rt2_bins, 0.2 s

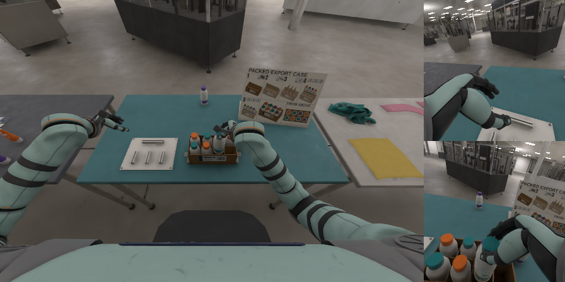R 431 -33 209, 18 51 -84, 94 -35 -1, 24, tips 13 19 105, 20 55 106, 5 57 106. L 447 350 242, 39 -43 -82, -74 -67 0, 44, tips 13 -11 105, 20 -67 105, 5 -68 105. Base. Head 0 53. Camera 71 2 650, 59 0 -81, 0 -100 0

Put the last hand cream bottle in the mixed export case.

0 127 128 124 128 128 128 224 128 128 128 128 128 128 128 128 128 128 128 128 128 128 128 116 128 128 128 128 128 128 128 128 128 128 128 128 128 128
